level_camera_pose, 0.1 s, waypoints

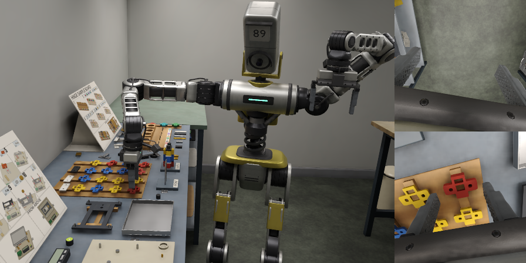R -206 547 1161, 0 100 0, -1 0 -100, 64. L 437 243 1101, 0 100 0, 98 0 -21, 110. Base. Camera 595, 1 29 96, 100 -4 0
R449637540500600500499500400064 L609561525500600500598500479110 B500500500

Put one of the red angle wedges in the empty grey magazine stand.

R449640540500600500499500400064 B501500500
